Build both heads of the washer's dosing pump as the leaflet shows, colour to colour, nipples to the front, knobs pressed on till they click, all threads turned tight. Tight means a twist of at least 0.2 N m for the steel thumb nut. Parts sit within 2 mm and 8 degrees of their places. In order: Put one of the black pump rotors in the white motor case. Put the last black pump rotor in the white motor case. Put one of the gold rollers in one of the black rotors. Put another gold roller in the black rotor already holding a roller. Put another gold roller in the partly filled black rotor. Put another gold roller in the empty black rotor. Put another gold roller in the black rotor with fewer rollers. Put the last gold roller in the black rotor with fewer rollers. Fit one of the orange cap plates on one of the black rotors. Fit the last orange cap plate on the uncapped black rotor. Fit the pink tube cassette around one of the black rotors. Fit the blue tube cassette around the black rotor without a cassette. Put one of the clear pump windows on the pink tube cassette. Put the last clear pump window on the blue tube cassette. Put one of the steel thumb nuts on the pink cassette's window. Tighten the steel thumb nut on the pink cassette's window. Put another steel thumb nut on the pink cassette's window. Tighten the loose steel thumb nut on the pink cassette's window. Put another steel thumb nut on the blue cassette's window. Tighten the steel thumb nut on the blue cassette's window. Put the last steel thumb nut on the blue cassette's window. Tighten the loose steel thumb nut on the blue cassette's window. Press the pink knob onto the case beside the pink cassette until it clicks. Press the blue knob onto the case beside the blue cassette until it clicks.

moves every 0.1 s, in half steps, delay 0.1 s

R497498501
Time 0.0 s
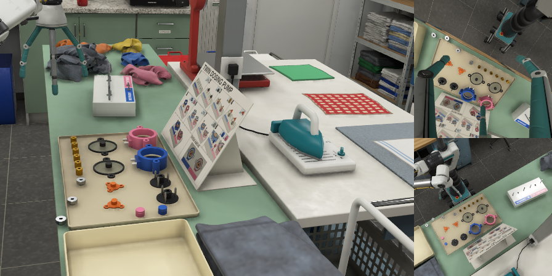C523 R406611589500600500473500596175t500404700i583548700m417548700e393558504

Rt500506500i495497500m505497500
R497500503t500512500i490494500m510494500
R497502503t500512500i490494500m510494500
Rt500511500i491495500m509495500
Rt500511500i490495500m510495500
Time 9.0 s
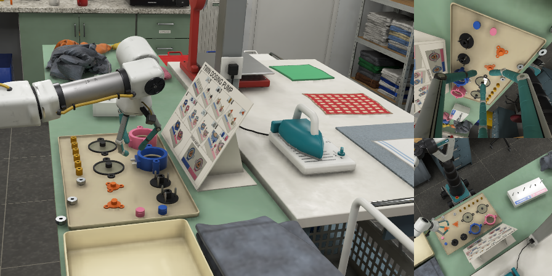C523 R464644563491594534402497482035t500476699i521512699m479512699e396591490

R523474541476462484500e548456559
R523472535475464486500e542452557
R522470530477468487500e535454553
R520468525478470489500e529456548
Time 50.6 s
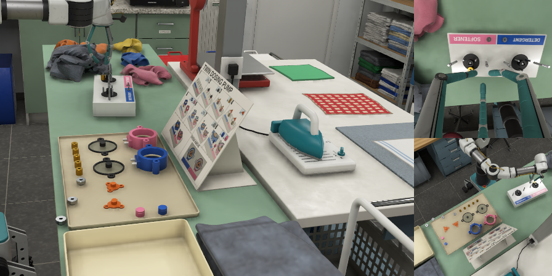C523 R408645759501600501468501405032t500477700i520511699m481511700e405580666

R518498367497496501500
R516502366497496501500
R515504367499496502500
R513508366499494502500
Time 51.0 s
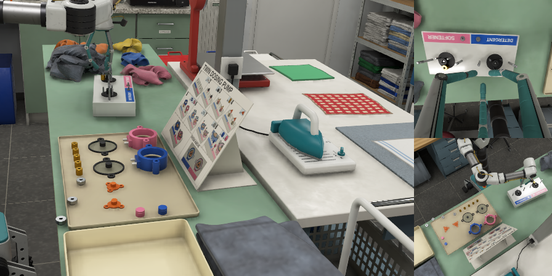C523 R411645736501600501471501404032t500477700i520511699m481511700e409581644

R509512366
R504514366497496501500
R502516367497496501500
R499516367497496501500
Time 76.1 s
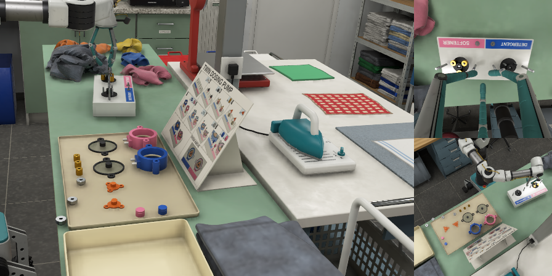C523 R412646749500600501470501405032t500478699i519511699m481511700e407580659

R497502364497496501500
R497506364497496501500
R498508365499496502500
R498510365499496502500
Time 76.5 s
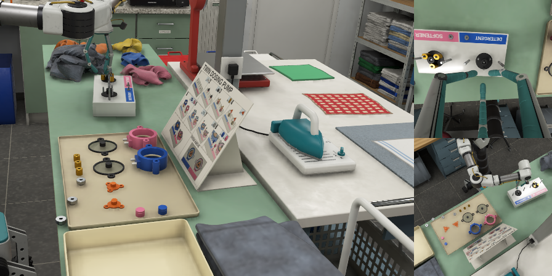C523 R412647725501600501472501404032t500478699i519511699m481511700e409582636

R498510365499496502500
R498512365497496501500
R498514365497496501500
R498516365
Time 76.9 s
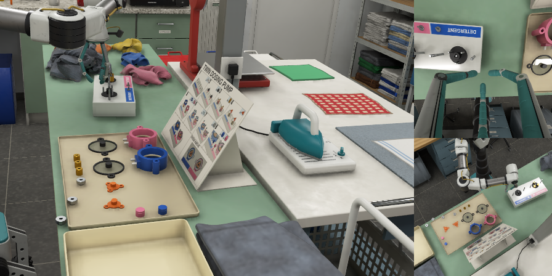C523 R412649702501600501474501403032t500478699i519511699m481511700e406583613

R498516365497496501500
R498518365
R497520366499496502500
R497522366499496502500
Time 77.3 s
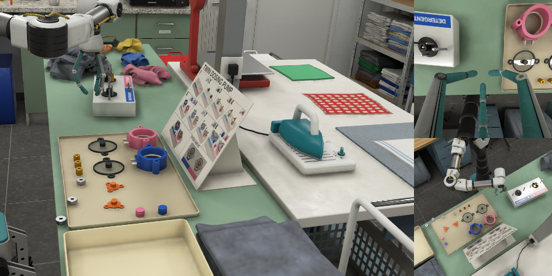C523 R412652679500600500476500403032t500478699i519511699m481511700e398584591

R497522366
R497524366500496500500
R499526367
R499530367498496499500
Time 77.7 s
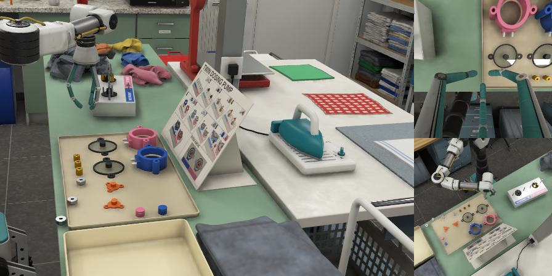C523 R412657656500600501478501402032t500478699i519511699m481511700e384583571

R498534369498496499500
R498538369
R499544372500496500500
R499550379
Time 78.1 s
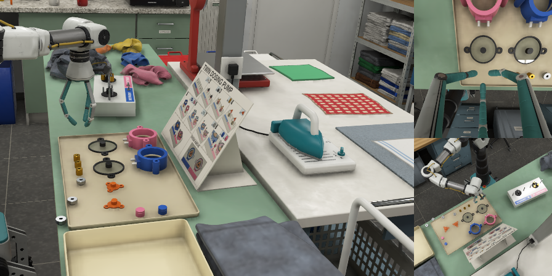C523 R412664633500600500480500402032t500478699i519511699m481511700e367580557

R498558392500496500500
R498558416498496499500
R496554444498496499500
R497538470
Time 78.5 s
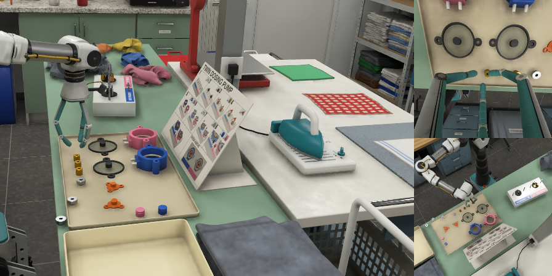C523 R413673617500600500482500402032t500478699i519511699m481511700e358577551

R497522489500498500500
hold
hold
hold
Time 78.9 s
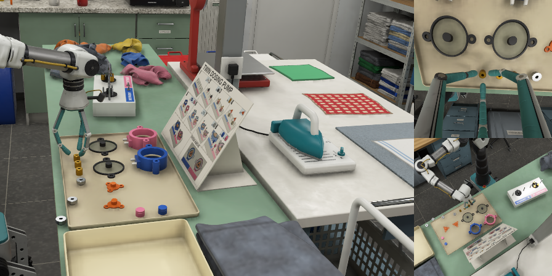C523 R413677616500600500483500401032t500478699i519511699m481511700e357577551

hold
hold
hold
R498496503
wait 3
R498510503
R498522503
R498526503
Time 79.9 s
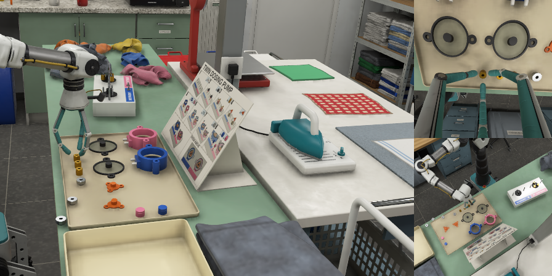C523 R413677616500600500483500401032t500478699i519511699m481511700e358577551

R499522502
hold
R497504501
hold
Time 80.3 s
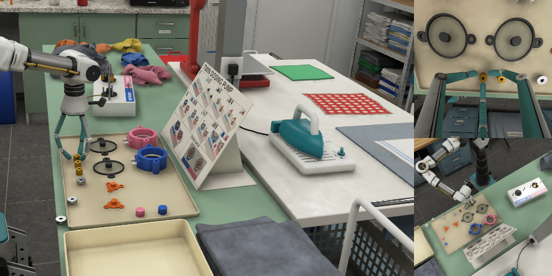C523 R413681616500600500483500401032t500478699i519511699m481511700e359578552

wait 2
Rt500504500i496498500m505497499
hold
Rt500504500i496498500m505497500
Rt500504500i496498500m504498500
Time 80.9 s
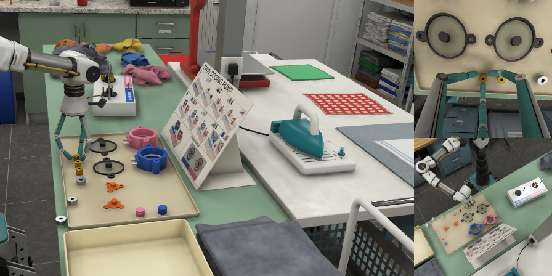C523 R413681616500600500483500401023t500481699i516509699m485509699e359578552

Ri496498500m504498500
Rt500504500i496498500m500501500
Rt500504500i500499500m499501500
Rt500499500i499499499m501499499
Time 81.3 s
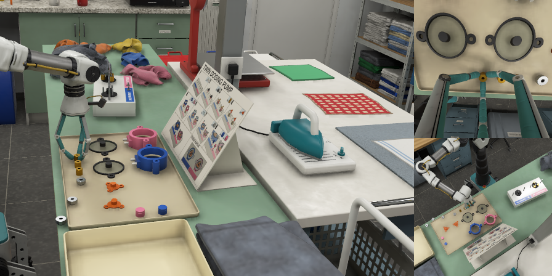C523 R413681616500600500483500401017t500486699i513508700m486508700e359578552

Rt500502499i494496498m506496498
hold
R498484503t500504499i495497498m505498499
R496462507
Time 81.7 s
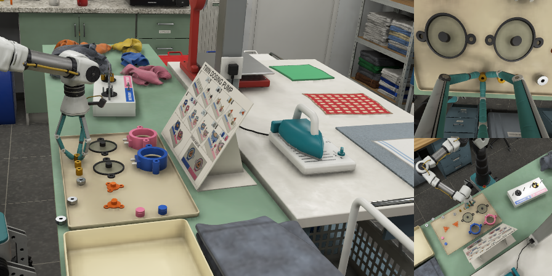C523 R413681616500600500483500401016t500485699i512507699m488507699e359578552

R496438526500502500500
R496426554500504500500
R498424587
R498430610499506502500
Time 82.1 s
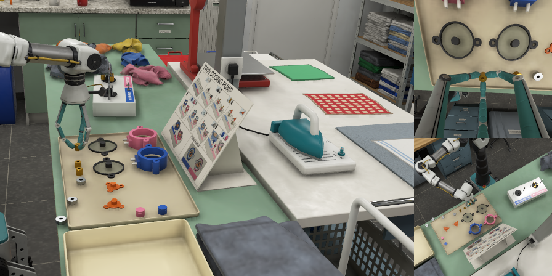C523 R413670623500600500482501402016t500485699i512507699m488507699e361578553

R499436625e583518556
R495444631500506500500e590512569
R495448634498506499500
R496454634
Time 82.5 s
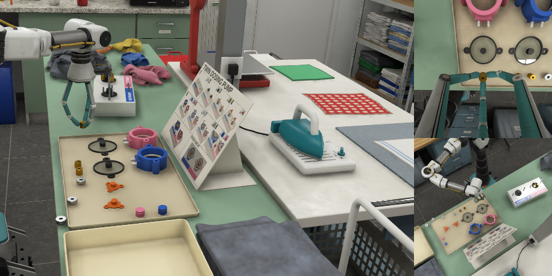C523 R413661645500600500478500402016t500485699i512507699m488507699e376581564

R497456635500506500500
R497460635
R495462636500506500500
R496464637500506500500
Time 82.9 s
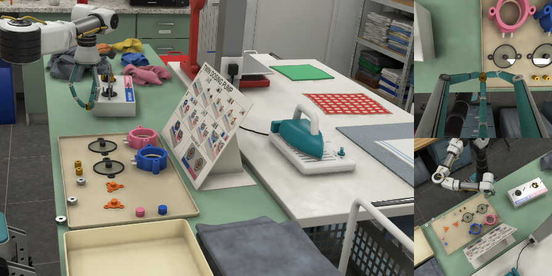C523 R413654667500600500476500403016t500485699i512507699m488507699e392583582

R495466639501506498500e567498616
R495470639501506498500
R495472639
R495474639500506500500
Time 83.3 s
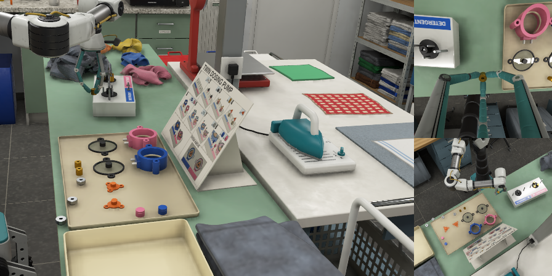C523 R413649691500600500472500404016t500485699i512507699m488507699e403583604

R497478640
R496484641501506498500i496496499m504497499
R496490637
R495498631501506498500
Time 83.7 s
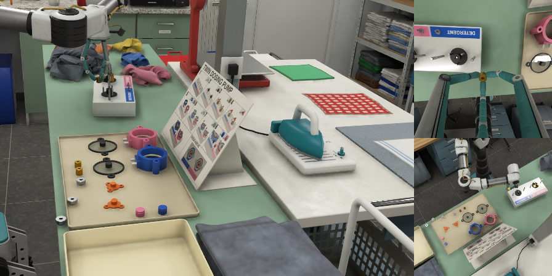C523 R413646715500600499469499405016t500485699i513506699m488507699e409582627

R495516611
R496538581503504499500
R496554546503504499500
R498556520
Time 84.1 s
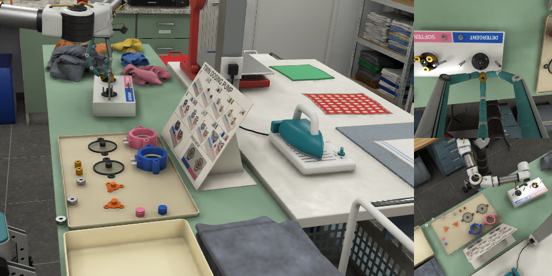C523 R412652730500600500467499406016t500485699i513506700m488507699e409585642

R497544505
R499524502501500498500
hold
hold
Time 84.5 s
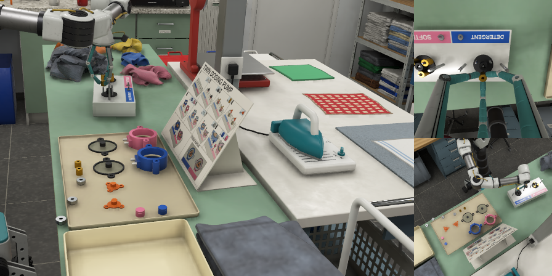C523 R412658731500600500466500406016t500485699i513506700m488507699e409588642

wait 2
R494500499
R492502498
R493506496
R496510500
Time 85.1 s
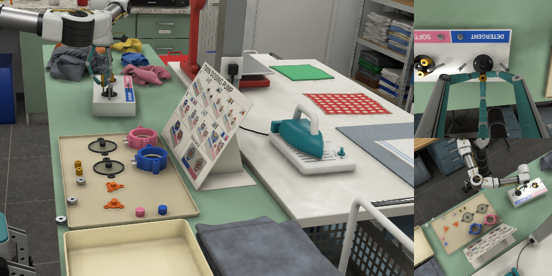C523 R412658731500600500466500406016t500485699i513506700m488507699e408588642

R497510501
R497510501
hold
R497502501
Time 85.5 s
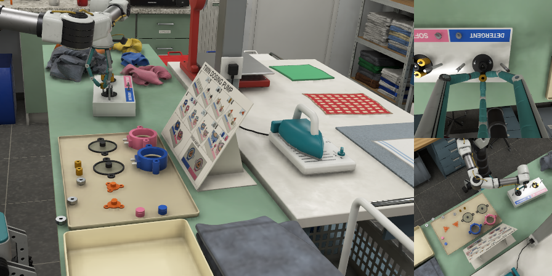C523 R412660731500600500466500406016t500485699i513506700m488507699e408589642

hold
hold
hold
R497506501
